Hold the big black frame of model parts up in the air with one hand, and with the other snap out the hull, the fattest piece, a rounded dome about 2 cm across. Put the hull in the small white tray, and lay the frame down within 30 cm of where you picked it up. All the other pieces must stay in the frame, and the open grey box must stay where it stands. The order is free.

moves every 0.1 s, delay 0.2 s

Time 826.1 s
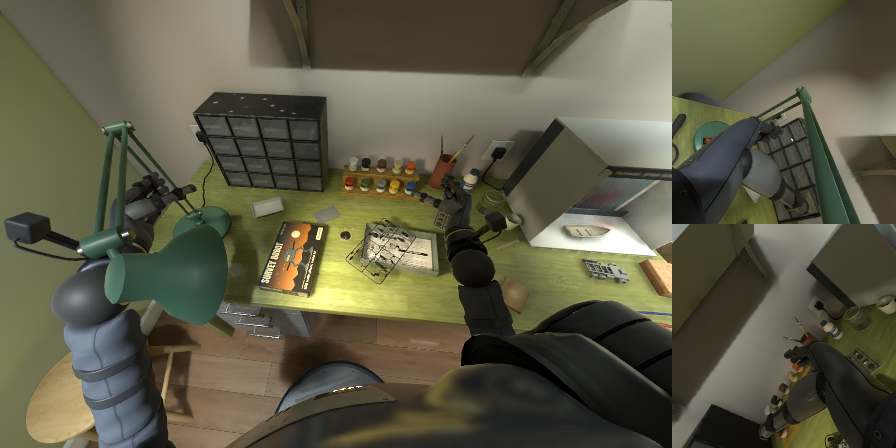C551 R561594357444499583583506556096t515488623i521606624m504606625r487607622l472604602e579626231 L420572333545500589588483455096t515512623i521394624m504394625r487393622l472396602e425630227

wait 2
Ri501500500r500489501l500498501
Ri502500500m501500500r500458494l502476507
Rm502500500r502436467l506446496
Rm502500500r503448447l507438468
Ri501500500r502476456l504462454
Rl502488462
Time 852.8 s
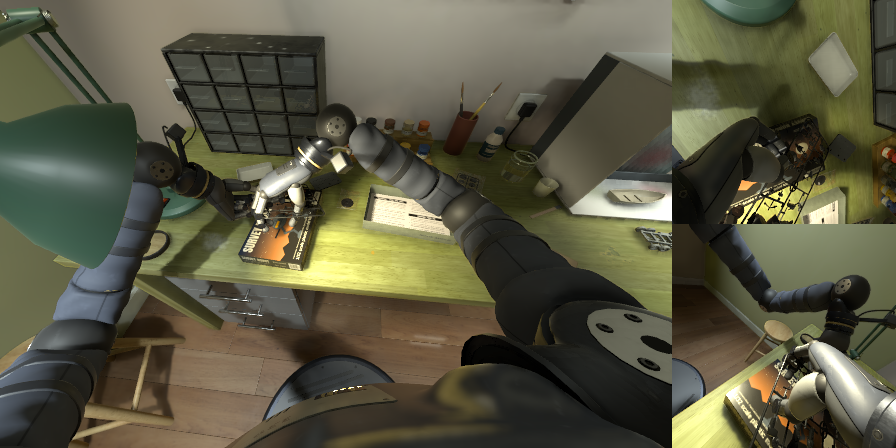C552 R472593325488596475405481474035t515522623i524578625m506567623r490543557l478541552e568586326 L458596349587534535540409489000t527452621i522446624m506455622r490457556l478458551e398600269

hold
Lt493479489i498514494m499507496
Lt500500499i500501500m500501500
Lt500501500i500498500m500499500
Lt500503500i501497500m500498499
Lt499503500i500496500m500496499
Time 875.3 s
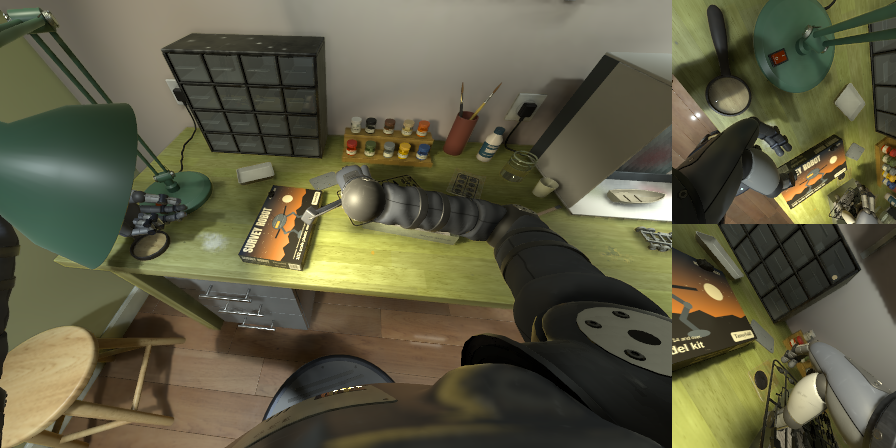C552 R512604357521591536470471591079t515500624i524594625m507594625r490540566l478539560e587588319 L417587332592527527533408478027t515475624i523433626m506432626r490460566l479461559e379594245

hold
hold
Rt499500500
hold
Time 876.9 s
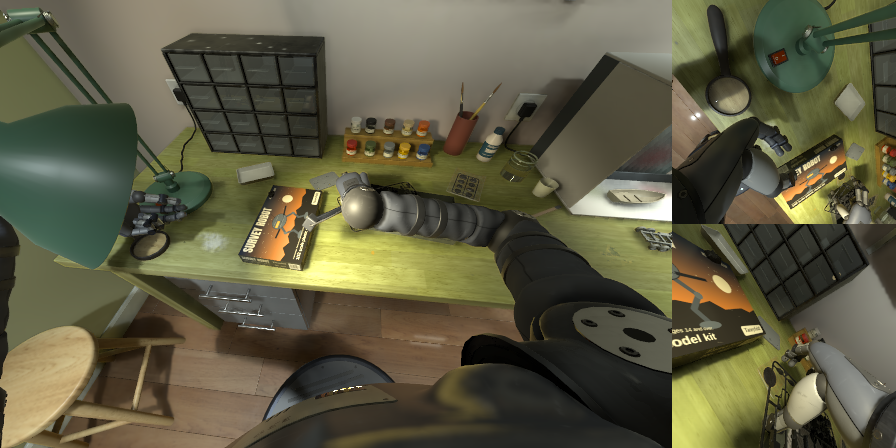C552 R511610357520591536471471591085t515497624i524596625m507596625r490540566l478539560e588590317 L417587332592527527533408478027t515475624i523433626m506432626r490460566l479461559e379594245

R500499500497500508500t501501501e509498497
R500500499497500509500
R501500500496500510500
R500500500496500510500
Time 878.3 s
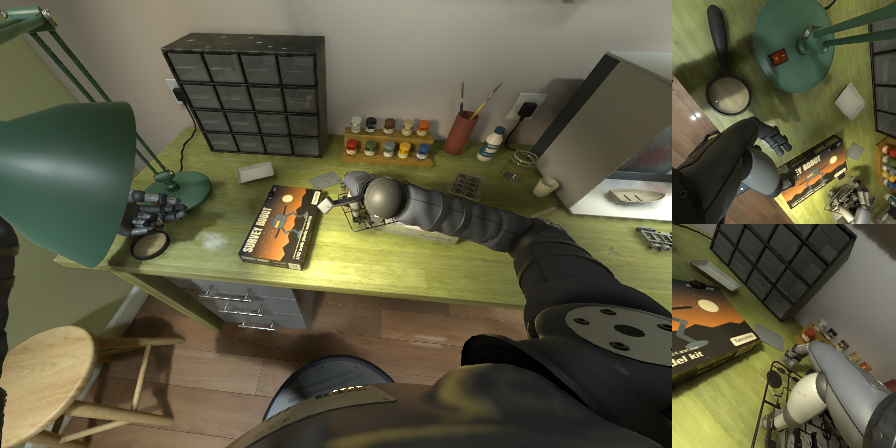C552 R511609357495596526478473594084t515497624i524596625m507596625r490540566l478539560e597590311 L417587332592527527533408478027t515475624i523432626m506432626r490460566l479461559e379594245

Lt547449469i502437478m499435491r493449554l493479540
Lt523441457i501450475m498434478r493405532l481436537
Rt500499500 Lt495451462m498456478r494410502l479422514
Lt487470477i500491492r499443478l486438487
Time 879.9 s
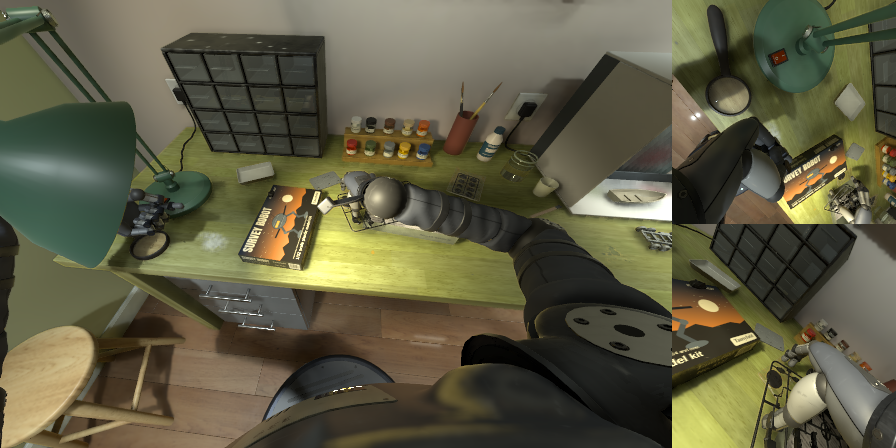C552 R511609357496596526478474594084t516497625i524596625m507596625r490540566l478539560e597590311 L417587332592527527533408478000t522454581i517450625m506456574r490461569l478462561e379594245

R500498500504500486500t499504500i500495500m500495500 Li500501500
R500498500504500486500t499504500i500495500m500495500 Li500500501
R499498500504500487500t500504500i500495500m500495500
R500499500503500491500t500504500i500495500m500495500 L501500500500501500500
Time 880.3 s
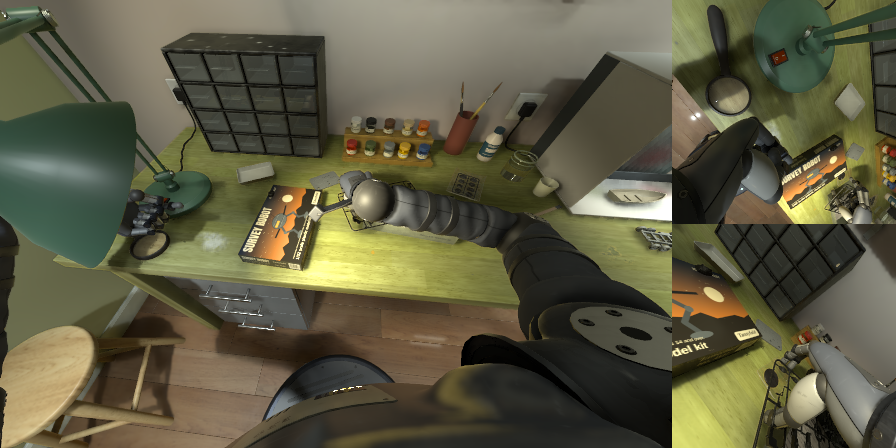C552 R511609357509595530474473593073t515503625i524590625m507590625r490540566l478539560e592590315 L417587332592527527533408478000t521455580i517452624m506457574r490460566l478461560e379594245

R500499500t500504500i500495500m500495500 L501500500501502500500
R500497500t500504500i500495500m500495500 L503499500503505501500
R500493500t500504500i500495500m500495500 L506499500504508501500
R500487499t499504500i500495500m500495500e499492505 L508499500506510501500
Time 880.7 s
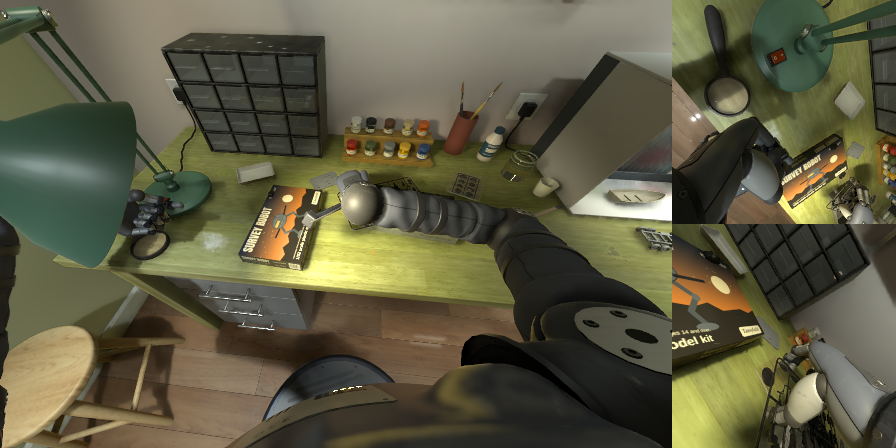C552 R512608357522591534471473592060t515508625i524583625m507583625r490540566l478539560e588589318 L417587332593527525533408477000t521456580i517453624m506457574r490460566l478461560e379594245

R500480499t499504500i500495500m500495500 L509498501508512501500
R499478498500498500500t499504500i500495500m500495500 L510498500509514501500
R496480496500495499500t500499500i500501500m500495500 L510498500509515501500
R492486493500491499500i500501500m500495500 L510499499509514501500
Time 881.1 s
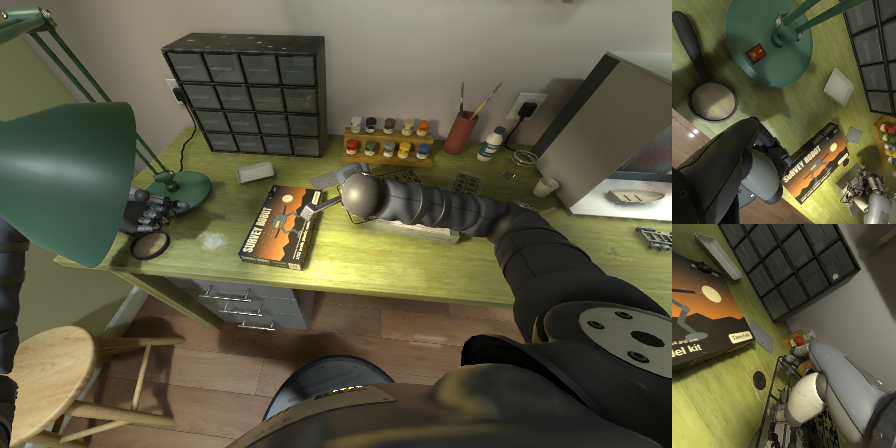C552 R512603357521591534471472592052t515511625i524578625m507577625r490540566l478539560e587587319 L420586332595527515530411465000t521456580i517453624m506457574r490460566l478461560e380594247

R488492489500486500500m500495500 L511499499510514501500
R486497487499483500500m500495500 L511499499510514501500
R486499486499483500500t500504500i500499500m500499500 L511498500510514501500
R486499487499483500500t500509500i500496500m500498499r500500498l500500499 L510499499510514501500
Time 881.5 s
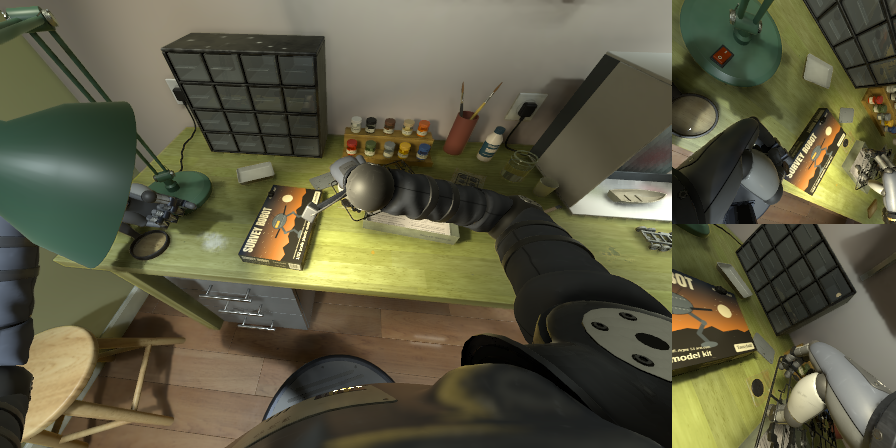C552 R507596353516591537455473585050t515510625i524579626m507571626r490540566l478539560e587584321 L425586330596528495520419444000t521456580i517453624m506457574r490460566l478461560e382595250

R485499486499482500500t500514499i499494499m500496498r500500497l501500497 L510499499511514501500
R485499486500482500500t500513499i499494499m499494498e509494498 L511499499511513501500
R485499486500482501500t500513498i499492499m499492498r500500497l501501497 L511499499511513501500
R485499486499482501500r500500497l501501497 L511500498511513500500
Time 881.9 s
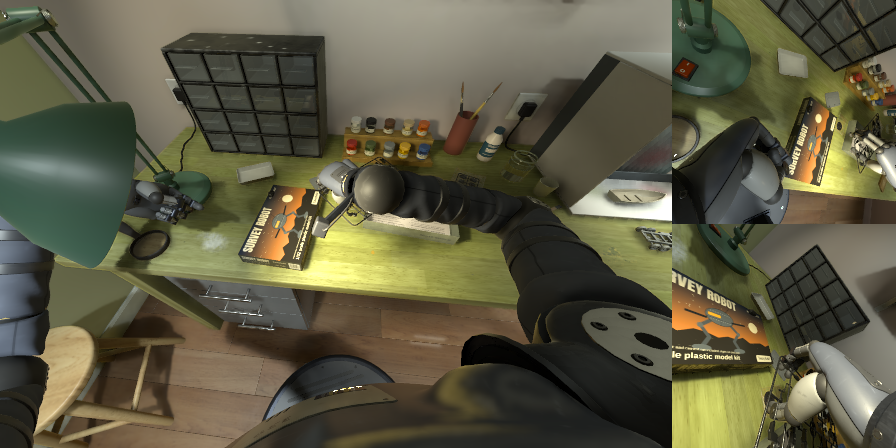C552 R500596348506592539434474571044t515514624i523577625m507571625r490540564l479539558e590583320 L430585330593531479508430429000t521456580i517453624m506457574r490460566l478461560e384596253

R486499487499483500500m500492498 L511500498511513500500
R487499486500483500500r500500497l500500498 L511500499511513500500
R487499484500482500500 L511500499511513500500
R488500481499482500500r500501497l500500498 L512500499511512500500
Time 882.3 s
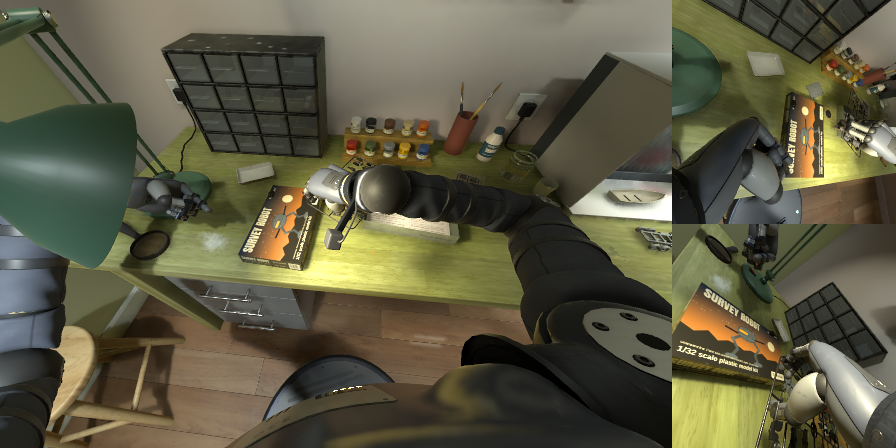C552 R494596342497592539420474554042t516516624i523576625m506570625r490540561l479540555e592582319 L434586329588536469495441419000t521456580i517453624m506457574r490460566l478461560e387598256

R490501479499483500500 L512501499511512500500
R491501477500483500500 L512501499512512500500
R490501476500482500500t499510499r499501498l500501499 L512501499512512499500
R490501476500482500500 L513501499512512499500
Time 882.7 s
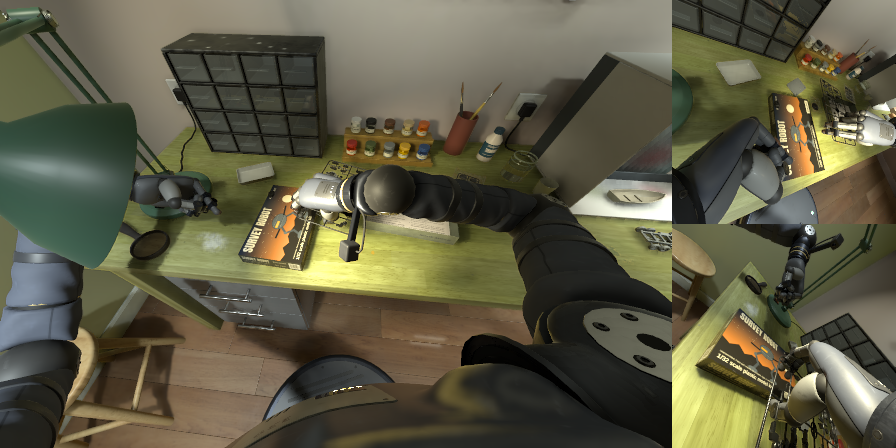C552 R488596333486592536407475528041t516516624i523576625m506569625r490541558l479540553e594581318 L439586328580543458477457413000t521456580i517453624m506457574r490460566l478461560e390599259

R490502477500482500500 L514502499512512499500
R490502478500482501500r500502499l500501499 L514502499512512499500
R490501478500483501500 L514502499512511499500
R491501477500483500500 L514502500513511499500
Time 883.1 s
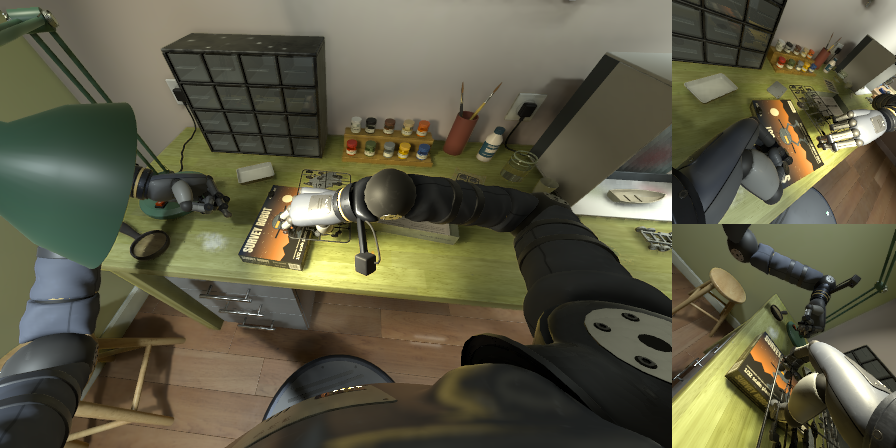C552 R483597322476592531403475502041t515516623i523575625m506569625r490541557l478541552e594580318 L445587327572550452460474412000t521456580i517453624m506457574r490460566l478461560e393601262

R490501477500482500500 L514503500513511499500
R490502478499482500500 L515503500513511499500
R491503480498484499500 L515503500513511499500
R493506485496489498500 L515503500513511498500
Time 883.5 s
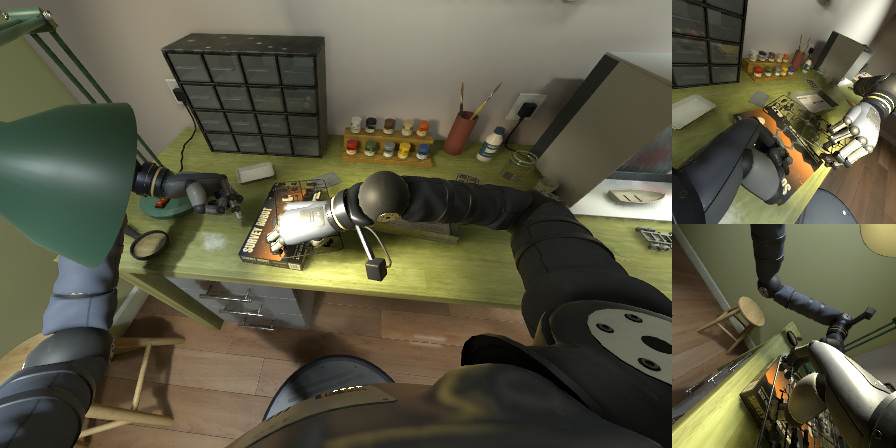C552 R479597312469592524406474476041t515516623i523575625m506569625r490543556l478542551e593579320 L451589327565559451445491417000t521456580i517453624m506457574r490460566l478461560e397603265

R496510491494493497500 L516503500513511498500
R498513495492496496500 L517504500512510498500
R498513498491498495500 L517504500513510498500
R498512498491498495500t500505500i500497500m500497499 L516504500513510498500
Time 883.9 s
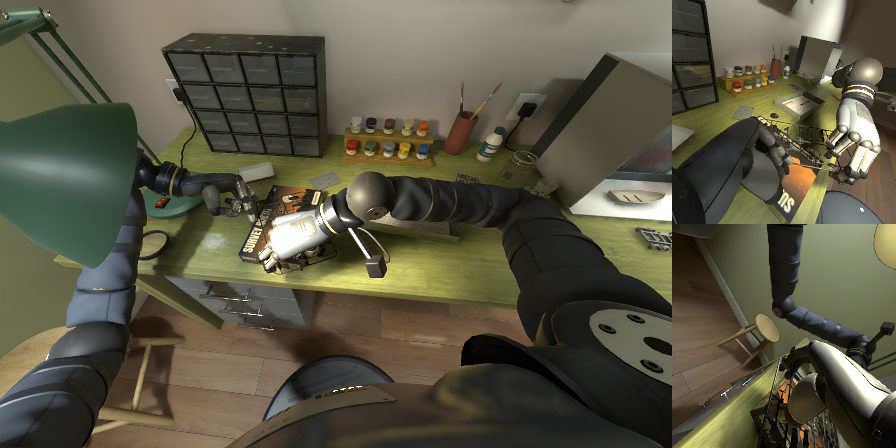C552 R476601306469594513410475464041t515516623i523575625m506569625r490543556l478542551e589580322 L457590327558567453432508427000t521456580i517453624m506457574r490460566l478461560e402604267

R499512498491497495500t500501500i500499500m500499500 L516503501513510498500
R500511499491497495500t500499500i500501500m500501500 L517503501513510498500
R500509499491497495500t500498500i500503500m500503500 L518504501514510497500
R500507499492498495500t500497500i500504500m500504500 L518504501514509497500
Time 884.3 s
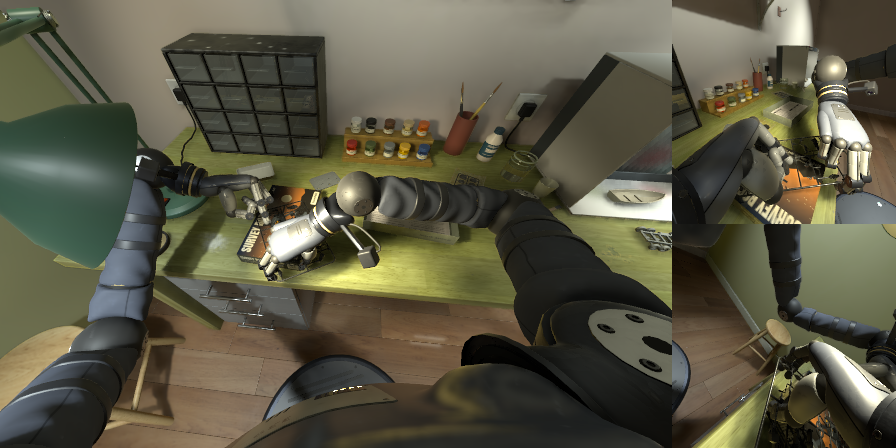C552 R476606305476597499410477463044t514514624i523576625m506570625r490543556l478542551e586581322 L464592328553574459422524442000t521456580i517453624m506457574r490460566l478461560e407606270

R500505499495499497500t500492500i500508500m500512500r500499502l500499501 L518503501513509497500
R500503500497499499500t501482500i500516500m500521500r500497503l500499503e499498501 L517503501512508497500
Rt501478499i500516500m500521500r500499505 L514503500510507498500
R500500500t501481499i500510500m500514500r500499503l501499505 L511502500508505498500
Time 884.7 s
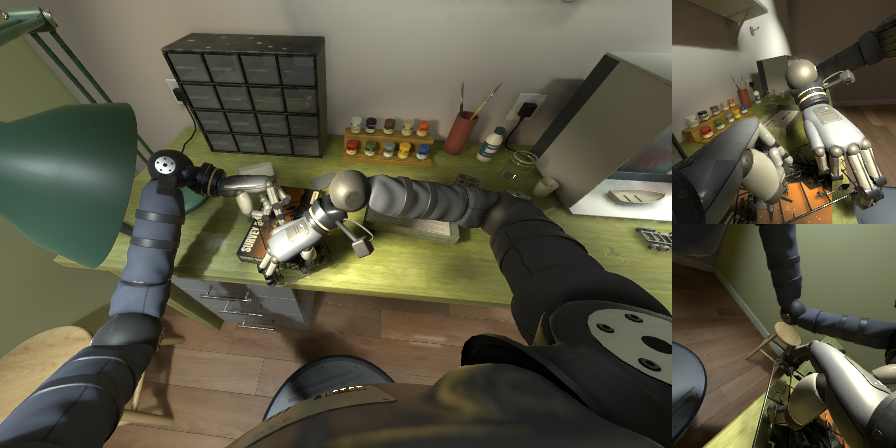C552 R476609304482598488410479463057t514509624i523583625m506578625r490542557l478541552e584583323 L472594329551579467416537460000t521456580i517453624m506457574r490460566l478461560e412608272

Rt501488498r500500502 L507501500505503499500
Rr500500502l500500503 L503500500503502499500e498498501
Rt500499500r500500502l500500502 L501500500
Rt500502501r500500502
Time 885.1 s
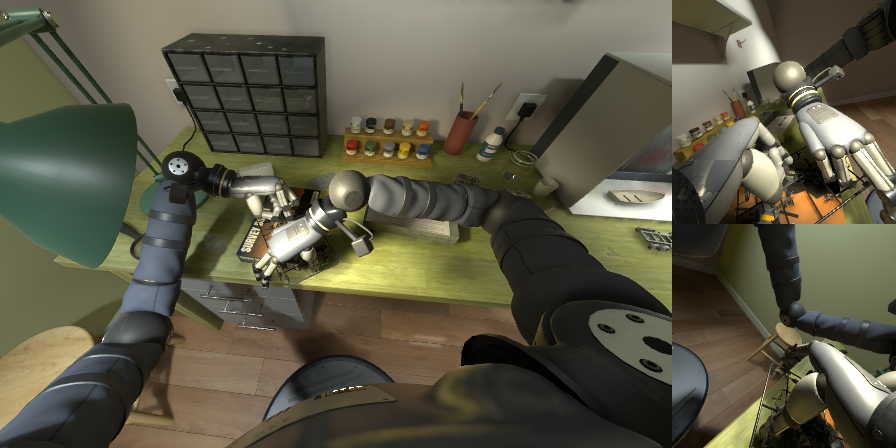C552 R476609304482598487410478463094t516487622i524596625m506596625r490541561l478540557e583582323 L476595329551581472415543469000t521456580i517453624m506457574r490460566l478461560e415608273

Rt500504501r500500502
Rt500506502r500500502l501500501
Rt500505501r500500502
Rt500505501r500500502
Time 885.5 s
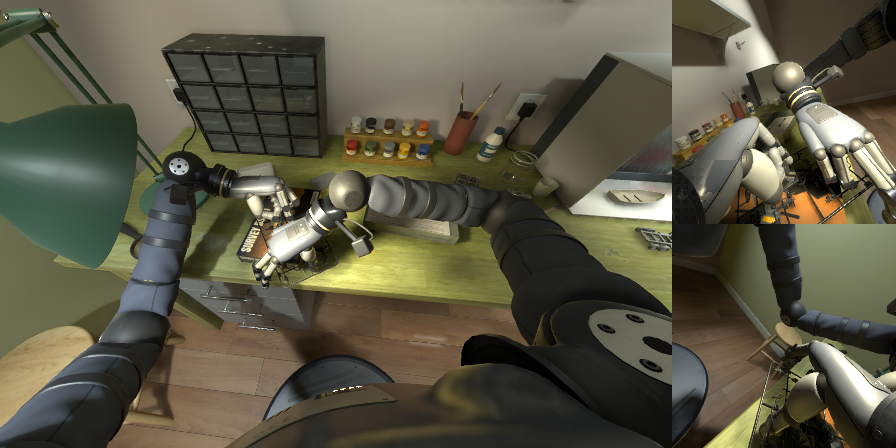C552 R476609304482598487410478463092t516489623i524596625m506596625r490541564l478540558e583582323 L476595329551581472415543470000t521456580i517453624m506457574r490460566l478461560e414608273

Rt499504501l500499501
Rt499503501r500499501
hold
hold
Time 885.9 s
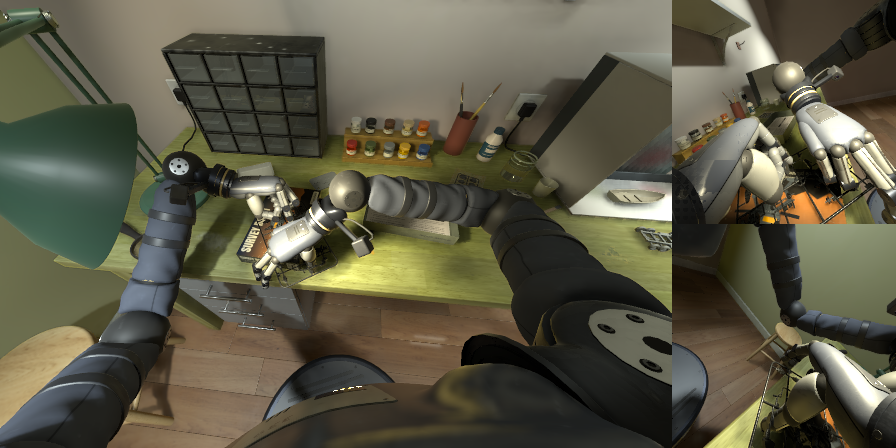C552 R476609304482598487410478463087t515494625i524596625m506596625r490541566l479539559e583582323 L476595329551581472415543470000t521456580i517453624m506457574r490460566l478461560e414608273

hold
Rt500500499
hold
hold
Rt500499499
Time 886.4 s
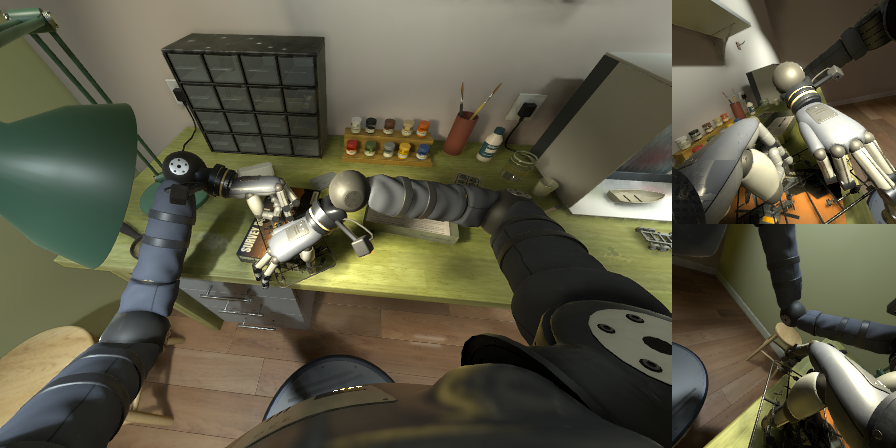C552 R476609304482598487410478463085t515496625i524596625m506596625r490540566l479539560e583582323 L476595329551581472415543470000t521456580i517453624m506457574r490460566l478461560e414608273

hold
hold
Rt500499500
hold
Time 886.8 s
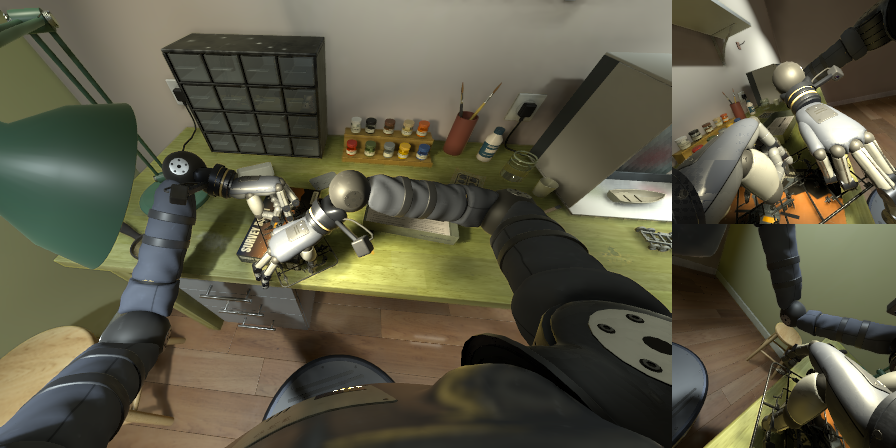C552 R476609304482598488410478463086t515496624i524596625m506596625r490540566l479539560e583582323 L476595329551581472415543470000t521456580i517453624m506457574r490460566l478461560e414608273

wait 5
Rt500500501
hold
hold
Rt500501500
hold
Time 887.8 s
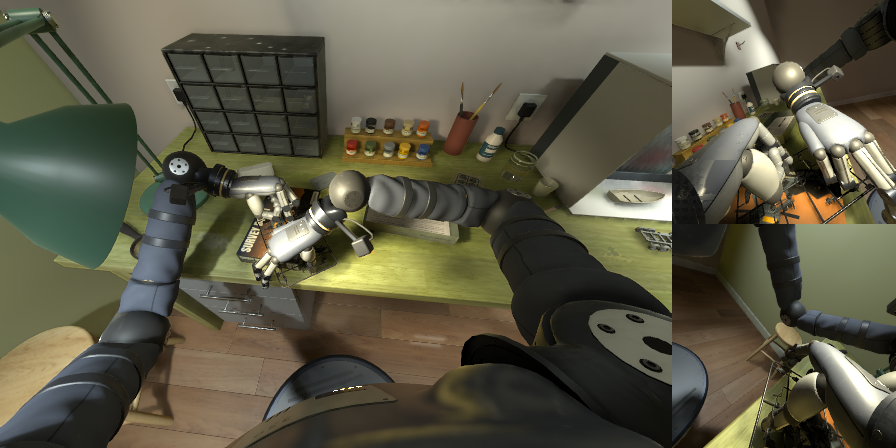C552 R476609304482598487410478463087t515494625i524596625m506596625r490540566l479539560e583582323 L476595329551581472415543470000t521456580i517453624m506457574r490460566l478461560e414608273

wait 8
Rt500500499
hold
hold
hold
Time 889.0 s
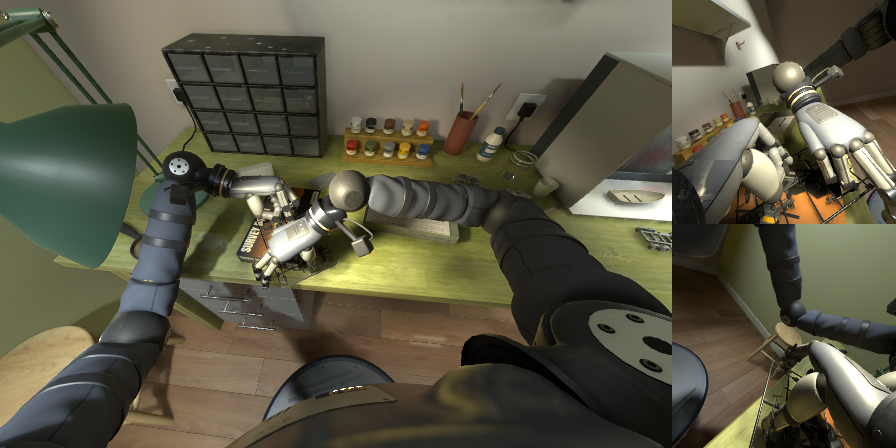C552 R476609304482598487410478463086t515495625i524596625m506596625r490540566l479539560e583582323 L476595329551581472415543470000t521456580i517453624m506457574r490460566l478461560e414608273

Rt500499500
hold
hold
Rt500500501
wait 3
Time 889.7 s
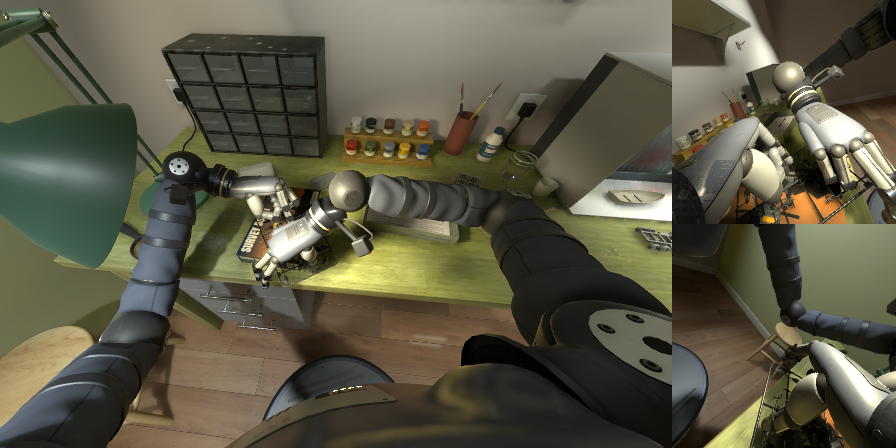C552 R476609304482598487410478463087t515494624i524596625m506596625r490540566l479539560e583582323 L476595329551581472415543470000t521456580i517453624m506457574r490460566l478461560e414608273

Rt500501500
hold
hold
hold
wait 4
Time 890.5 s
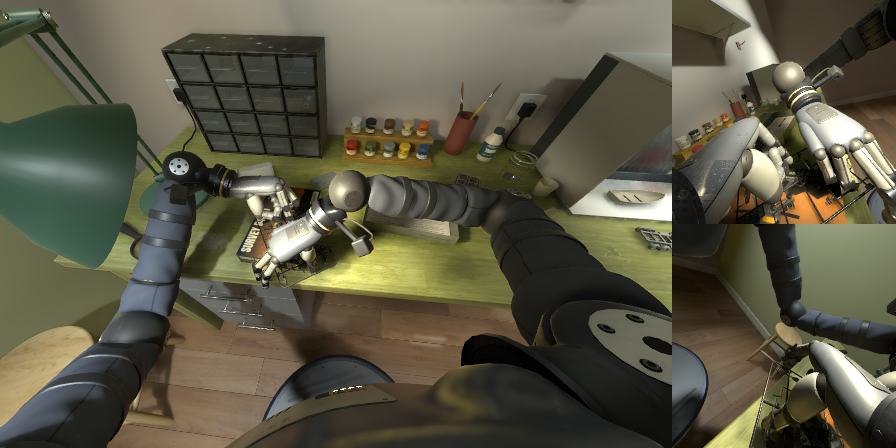C552 R476609304482598487410478463086t515495625i524596625m506596625r490540566l479539560e583582323 L476595329551581472415543470000t521456580i517453624m506457574r490460566l478461560e414608273

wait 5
Rt501499499
hold
hold
hold
hold
Rt499500500
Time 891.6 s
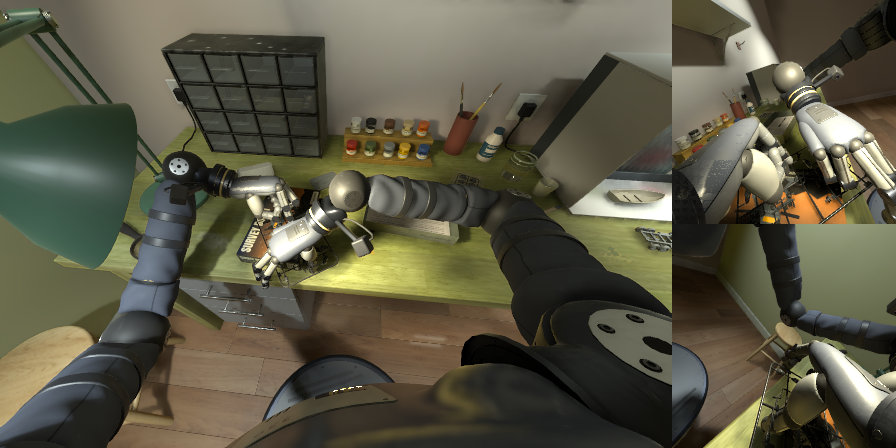C552 R476609304482598487410478463087t516494624i524596625m506596625r490540566l479539560e583582323 L476595329551581472415543470000t521456580i517453624m506457574r490460566l478461560e414608273

hold
Rt499501501
hold
hold
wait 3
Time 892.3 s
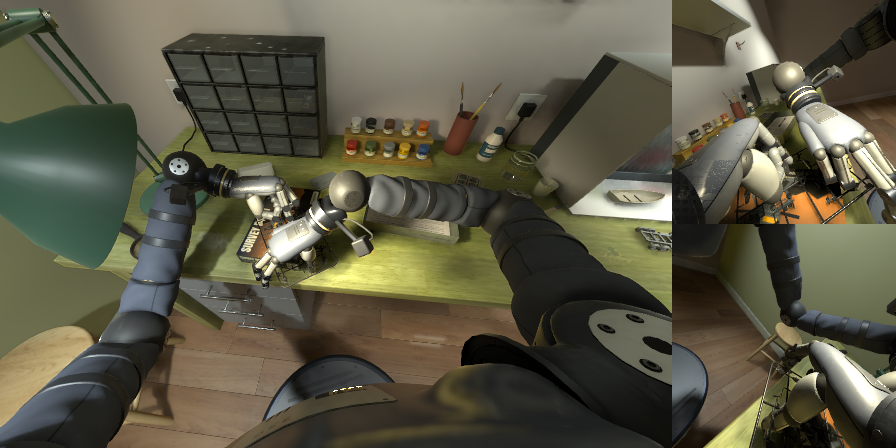C552 R476609304482598487410478463086t515495625i524596625m506596625r490540566l479539560e583582323 L476595329551581472415543470000t521456580i517453624m506457574r490460566l478461560e414608273

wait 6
L500506498
Rt500499500 L500512496
L500514496
L500512497
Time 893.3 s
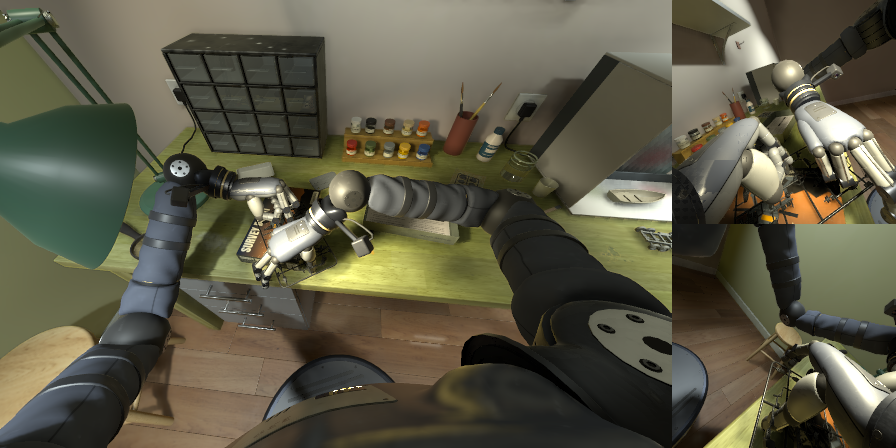C552 R476609304482598487410478463086t515495625i524596625m506596625r490540566l479539560e583582323 L476597329551581472415543470000t521456580i517453624m506457574r490460566l478461560e414609272

L500510498
L500507499
Rt500501499 L500503500
hold
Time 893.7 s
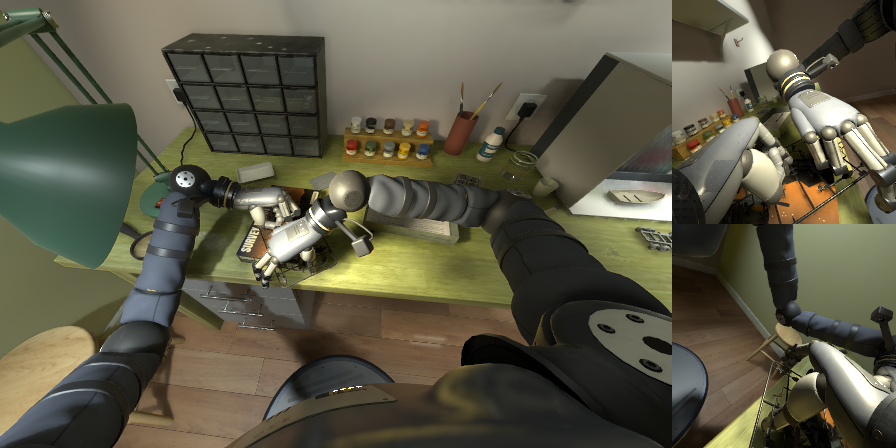C552 R476609304482598487410478463087t515494625i524596625m506596625r490540566l479539560e583582323 L476602327551581472415543470000t521456580i517453624m506457574r490460566l478461560e414611269

hold
hold
hold
hold
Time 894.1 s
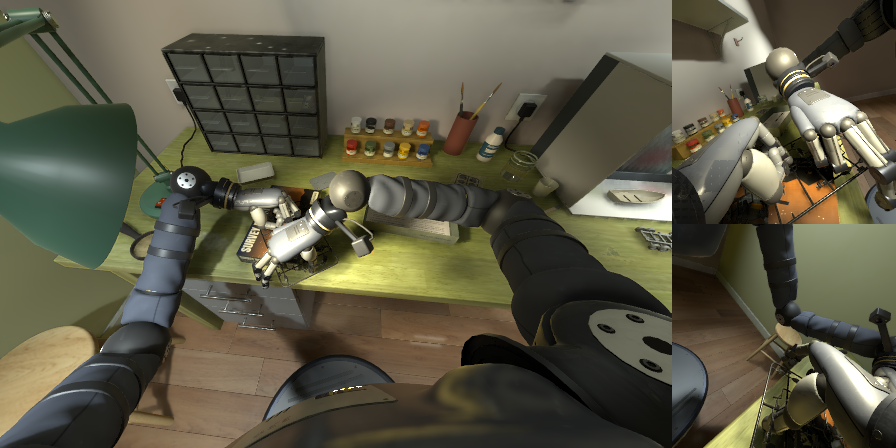C552 R476609304482598487410478463086t515495624i524596625m506596625r490540566l479539560e583582323 L476603327551581472415543470000t521456580i517453624m506457574r490460566l478461560e414611269

hold
Rt500499501
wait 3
Rt501501500
hold
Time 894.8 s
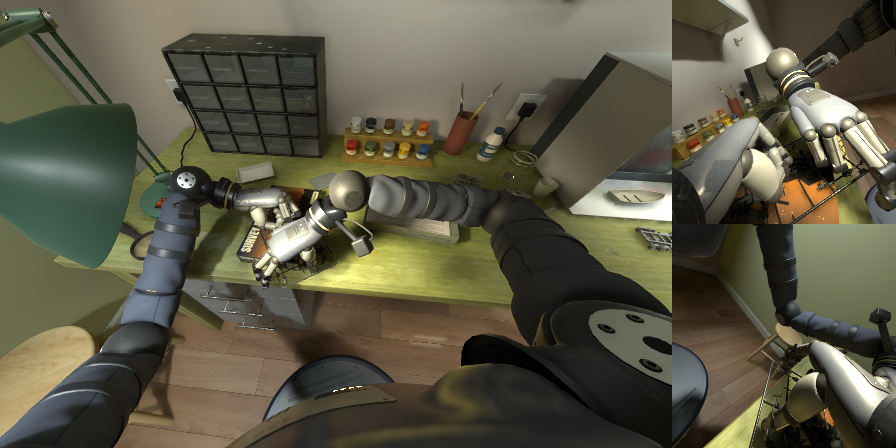C552 R476609304482598487410478463087t515494625i524596625m506596625r490540566l479539560e583582323 L476603327551581472415543470000t521456580i517453624m506457574r490460566l478461560e414611269

hold
hold
hold
hold
hold
Rt499500500
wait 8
Rt500500499
hold
hold
Rt500499500
hold
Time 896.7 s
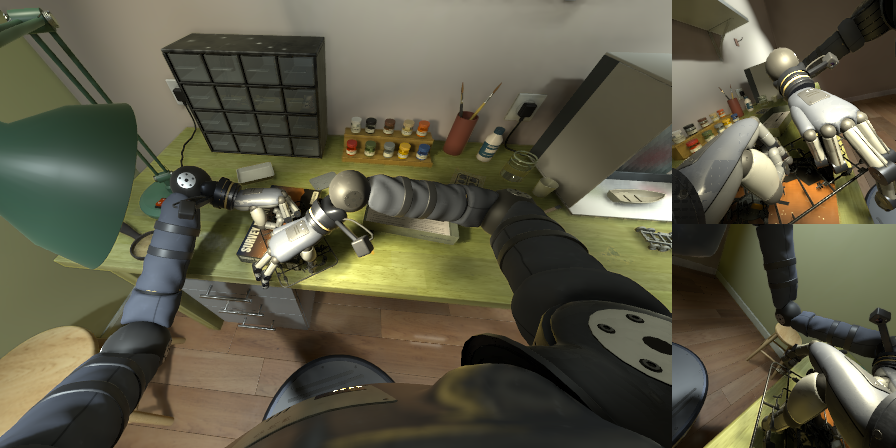C552 R476609304482598487410478463086t515495624i524596625m506596625r490540566l479539560e583582323 L476603327551581472415543470000t521456580i517453624m506457574r490460566l478461560e414611269

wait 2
Rt500497500i500503500m500503500
R500498500
R499496500m500502500
R499494500
R499494500 L500500500
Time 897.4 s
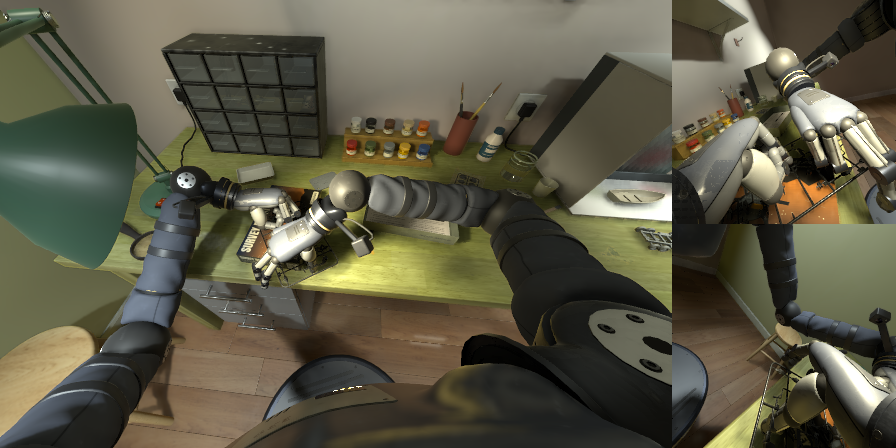C552 R476609304482598487410478463092t515492624i524599625m506598625r490540566l479539560e583582323 L476603327551581472415543470000t521456580i517453624m506457574r490460566l478461560e414611269

R499494499t501500500
R500494499
R500494500t501501500
R500494501
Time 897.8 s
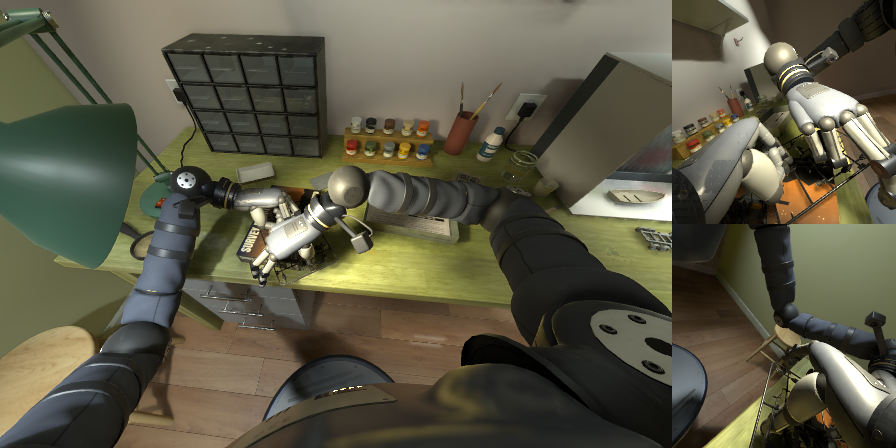C552 R476607304482598488410478463093t515491624i524599625m506599625r490540566l479539560e583581324 L476603327551581472415543470000t521456580i517453624m506457574r490460566l478461560e414611269

R501494501
R501494501t500501501
R501494501t499502501
R501494500
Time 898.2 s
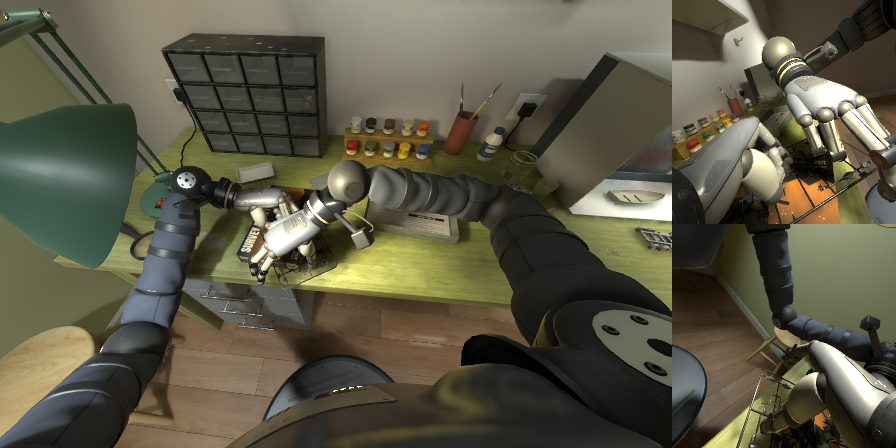C552 R476604304482598487410478463092t516492624i524599625m506599625r490540566l479539560e583580324 L476603327551581472415543470000t521456580i517453624m506457574r490460566l478461560e414611269

R501494500
R501494501t500501500
R501495501
R501495501
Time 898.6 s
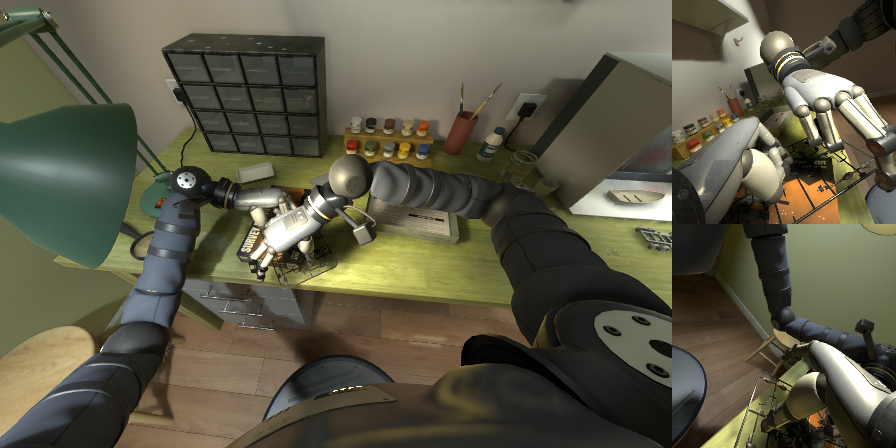C552 R476602304482598488410478463090t515494625i524599625m506599625r490540566l479539560e583579325 L476603327551581472415543470000t521456580i517453624m506457574r490460566l478461560e414611269

R501494500
R500494500
R500494500
R500495500
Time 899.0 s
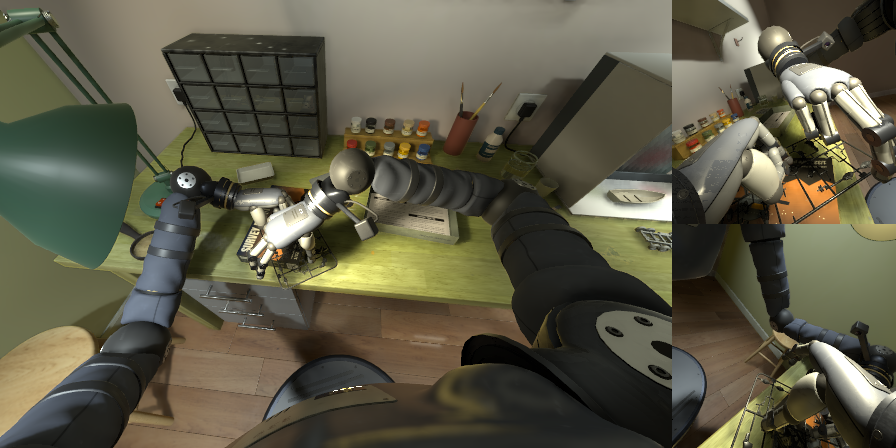C552 R477599305482598488410478463089t515495625i524599625m506599625r490540566l479539560e583577325 L476603327551581472415543470000t521456580i517453624m506457574r490460566l478461560e414611269

R500497500
hold
hold
hold
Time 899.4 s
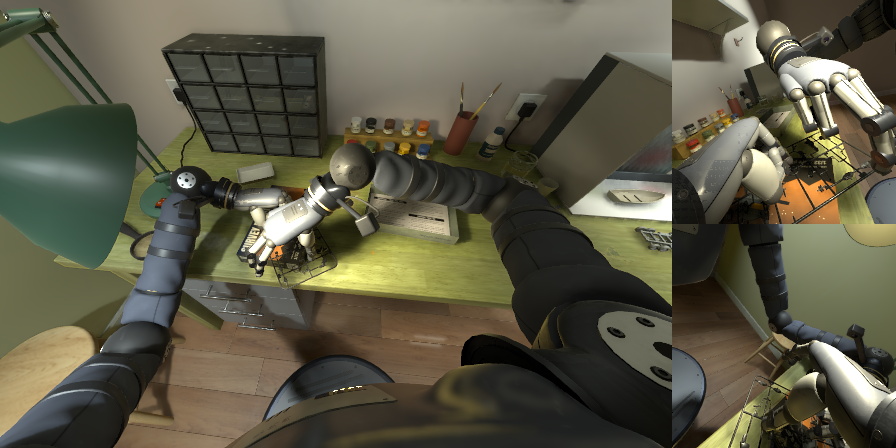C552 R477597305482598488410478463089t515494625i524599625m506599625r490540566l479539560e582577326 L476603327551581472415543470000t521456580i517453624m506457574r490460566l478461560e414611269

Rm500498500
Rt500498500i498502500m499483497
Rt500496499i494505499m498456480
Rt500494499i493506499m499451462
Ri494504499m501465459
hold
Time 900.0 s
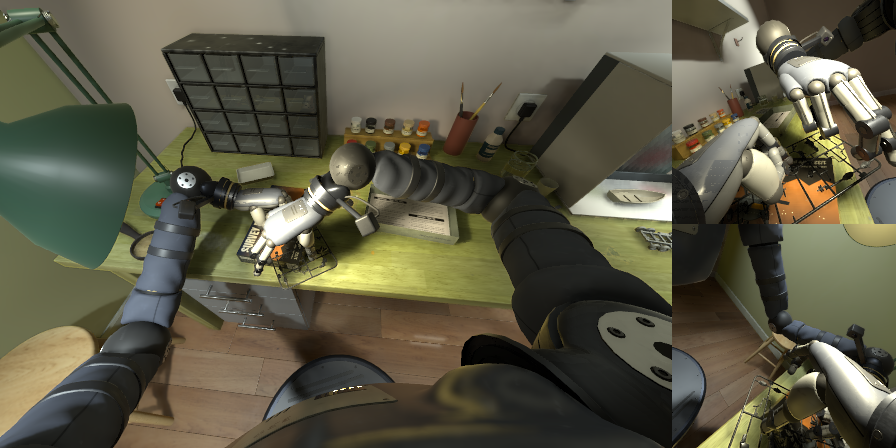C552 R477597305482598488410478463078t515492624i520603625m504567614r490540566l479539560e582577326 L476603327551581472415543470000t521456580i517453624m506457574r490460566l478461560e414611269

Rt500498500m501496489
Rm501499494
Rm500500495
Rm500500496
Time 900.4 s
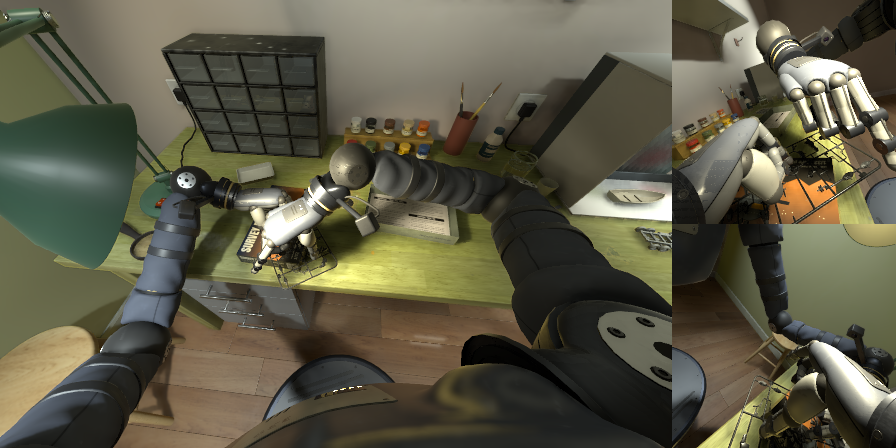C552 R477597305482598487410478463072t515487623i515605624m506543580r490540566l479539560e582577326 L476603327551581472415543470000t521456580i517453624m506457574r490460566l478461560e414611269

R501499500500501499500t500509502i500487502 L499498500
R501498501500503499500t500514502i500483499m500500499 L496493501
R501495502500507499500t500514501i500485496 L489488501
R502492502499511499500i500488487 L481484501
